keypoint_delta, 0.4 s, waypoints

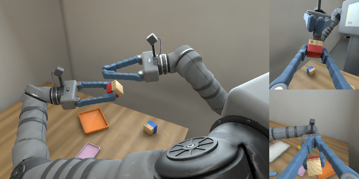R -79 369 607, -98 18 0, -4 -21 98, 1. L -68 445 610, 99 -6 10, 11 15 -98, 38. Camera 672, 2 58 81, 100 -3 0

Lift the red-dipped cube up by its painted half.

R509513503500498506500500497 L500500500496495537504506462
